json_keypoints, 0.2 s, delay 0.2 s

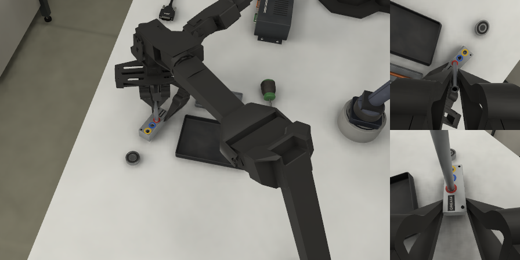R 456 112 915, 19 67 -71, 96 -28 -1, 29. L 457 142 1001, 0 0 -100, 93 37 0, 8. Camera 252 670 1777, 11 -53 -84, -96 -26 3
{"right": {"points": [433.3, 30.9, 1001.1, 431.9, 118.7, 915.6, 479.3, 105.0, 915.1]}, "left": {"points": [456.8, 142.1, 1120.8, 470.0, 147.0, 1000.9, 444.1, 136.8, 1000.8]}}

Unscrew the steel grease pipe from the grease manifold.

{"right": {"points": [433.3, 31.0, 1001.1, 434.3, 118.0, 915.6, 476.9, 105.7, 915.1]}, "left": {"points": [453.6, 139.4, 1121.0, 458.1, 149.9, 1001.0, 450.0, 128.5, 1001.0]}}
